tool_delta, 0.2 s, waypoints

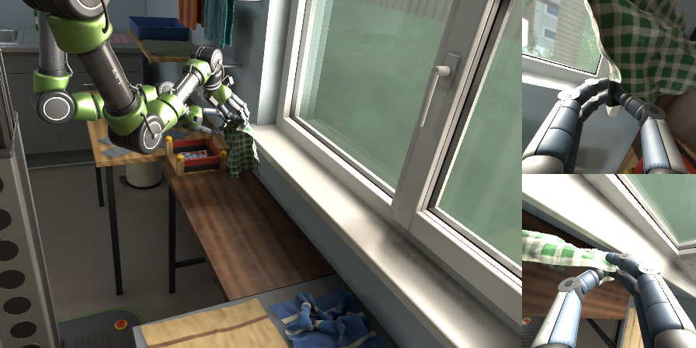R -9 498 1263, 73 68 2, 59 -62 -52, 0, tips 0 -1 144, 12 4 146, -12 3 148. L -72 560 1376, 95 16 25, -8 95 -29, 0, tips 0 10 146, 12 -6 147, -12 -5 148. Base. Camera 822, 5 48 88, 99 -10 0

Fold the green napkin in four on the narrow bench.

R494491508504505485500t500528480i500476486m500473483 L492498499487507501500t500467479i500528484m500528483 B500500500
